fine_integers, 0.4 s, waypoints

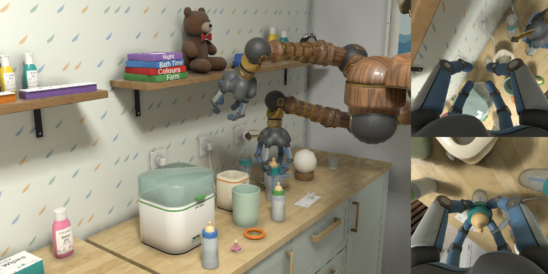R 635 54 983, 1 1 -100, 31 -95 -1, 52, tips 0 -34 178, 36 0 178, 0 37 178, -36 0 178. L 629 308 1268, 66 -10 -75, -9 -99 5, 50, tips 0 35 179, 35 0 179, 0 -35 179, -34 0 178. Base. Camera -605 1354 1561, 77 -59 -24, -61 -79 -2
63543,5414,98325,-30942,-4985,-144,5204,0,-3436,17809,3554,11,17836,-44,3728,17813,-3603,3,17834,62873,30814,126831,28598,-964,10854,5046,0,3512,17864,3453,1,17895,-22,-3494,17873,-3428,8,17849,0,0,0

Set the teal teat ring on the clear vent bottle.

63560,5517,98403,-30884,-4987,-151,5832,0,-3855,17757,3968,-9,17832,-31,4113,17776,-3985,-13,17783,62823,30797,126840,28602,-968,10860,5060,0,3502,17863,3526,1,17896,-42,-3511,17864,-3429,16,17850,20,4,3
